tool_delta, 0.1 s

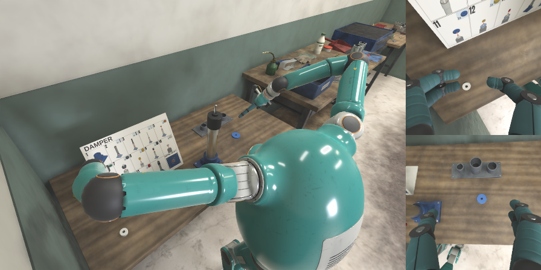R 284 660 972, -37 86 35, 71 2 70, 126, tips 0 -75 146, 12 74 147, -12 74 147. L -302 783 493, 9 98 20, 96 -14 24, 43, tips 0 31 130, 12 -30 130, -12 -29 131. Base. Camera 921, 3 66 75, 100 -5 0

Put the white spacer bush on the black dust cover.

R493510513499501502500t500500500i500500500m500500500 L457493526507494482501t500500500i500500501m500500500
